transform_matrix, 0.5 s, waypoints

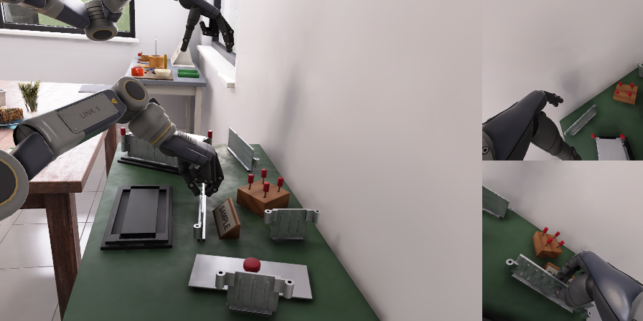R 512 -80 71, 18 -3 -98, 97 -13 18, 9, tips 15 34 125, 24 58 126, 6 59 126, -10 40 66, -22 39 59. L 545 224 328, 6 -7 -100, -100 5 -6, 96, tips 15 12 123, 24 -105 124, 6 -106 125, -10 -40 67, -21 -39 60. Base. Camera 421 -765 426, 22 90 -38, 98 -20 8
right matrix: 0.132 0.975 0.179 0.512 0.991 -0.130 -0.025 -0.080 -0.001 0.181 -0.984 0.071; gripper: 0.009; thumb: 0.015 0.034 0.125; index: 0.024 0.058 0.126; middle: 0.006 0.059 0.126; ring: -0.010 0.040 0.066; little: -0.022 0.039 0.059
left matrix: -0.050 -0.997 0.056 0.545 -0.997 0.046 -0.068 0.224 0.066 -0.060 -0.996 0.328; gripper: 0.096; thumb: 0.015 0.012 0.123; index: 0.024 -0.105 0.124; middle: 0.006 -0.106 0.125; ring: -0.010 -0.040 0.067; little: -0.021 -0.039 0.060
base: 0.000 0.000 0.000

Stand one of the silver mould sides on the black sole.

right matrix: 0.132 0.975 0.180 0.512 0.991 -0.129 -0.025 -0.080 -0.001 0.181 -0.983 0.063; gripper: 0.000; thumb: 0.016 0.047 0.122; index: 0.023 0.046 0.124; middle: 0.006 0.050 0.123; ring: -0.010 0.040 0.065; little: -0.021 0.039 0.058
left matrix: -0.050 -0.997 0.058 0.545 -0.997 0.046 -0.068 0.224 0.065 -0.061 -0.996 0.328; index: 0.024 -0.106 0.124; ring: -0.010 -0.040 0.066; little: -0.020 -0.038 0.060
